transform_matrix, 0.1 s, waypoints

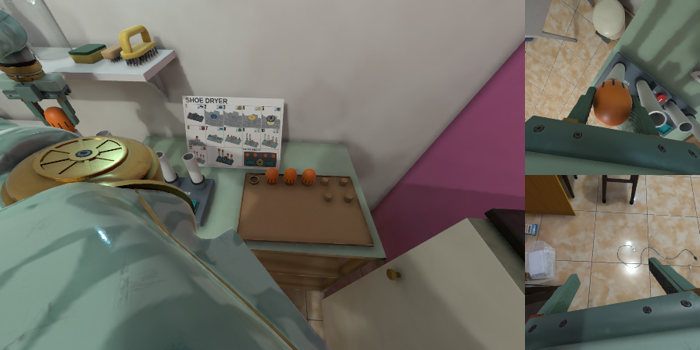R -203 -455 516, -41 -42 -81, -84 51 16, 110. L -37 800 1099, -13 6 -99, 91 -38 -14, 52. Base. Head 50 49. Camera 109 60 1392, 43 50 -75, 76 -65 0
right matrix: -0.343 -0.844 -0.412 -0.203 -0.749 0.511 -0.422 -0.455 0.567 0.164 -0.807 0.516; gripper: 0.110
left matrix: 0.384 0.915 -0.128 -0.037 0.923 -0.379 0.061 0.800 0.007 -0.142 -0.990 1.099; gripper: 0.052
base: 0.000 0.000 0.000
head: 0.867 0.851

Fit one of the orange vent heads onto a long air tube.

right matrix: -0.341 -0.844 -0.415 -0.203 -0.749 0.510 -0.423 -0.455 0.568 0.167 -0.806 0.516
left matrix: 0.383 0.919 -0.096 -0.036 0.924 -0.381 0.045 0.800 0.005 -0.106 -0.994 1.099; gripper: 0.042
base: 0.000 0.000 0.001
head: 0.863 0.852
